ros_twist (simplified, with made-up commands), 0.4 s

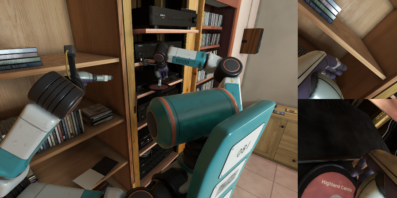R 510 -259 463, -6 -4 -100, 81 -59 -2, 25, tips 16 17 106, 16 79 105, 7 36 86, -9 31 78, -18 32 70. L 327 164 614, 42 -90 -14, -90 -43 7, 93, tips 15 10 122, 21 -103 119, 4 -105 123, -13 -106 119, -28 -102 98. Camera -184 314 740, 75 -54 -38, -59 -81 -1

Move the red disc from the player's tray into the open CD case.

right_twist: {linear: {x: -0.001, y: 0.000, z: -0.008}, angular: {x: 0.00, y: 0.00, z: 0.00}}
right_gripper: {position: 0.026}
right_thumb: {thumb_x: 0.000, thumb_y: 0.000, thumb_z: 0.000}
right_index: {index_x: 0.000, index_y: 0.000, index_z: 0.000}
right_middle: {middle_x: 0.000, middle_y: 0.000, middle_z: 0.000}
right_ring: {ring_x: 0.000, ring_y: 0.000, ring_z: 0.000}
right_little: {little_x: 0.000, little_y: 0.000, little_z: 0.000}
left_twist: {linear: {x: 0.000, y: 0.000, z: 0.000}, angular: {x: 0.00, y: 0.00, z: 0.00}}
left_gripper: {position: 0.093}
left_thumb: {thumb_x: 0.000, thumb_y: 0.000, thumb_z: 0.000}
left_index: {index_x: 0.000, index_y: 0.000, index_z: 0.000}
left_middle: {middle_x: 0.000, middle_y: 0.000, middle_z: 0.000}
left_ring: {ring_x: 0.000, ring_y: 0.000, ring_z: 0.000}
left_little: {little_x: 0.000, little_y: 0.000, little_z: 0.000}
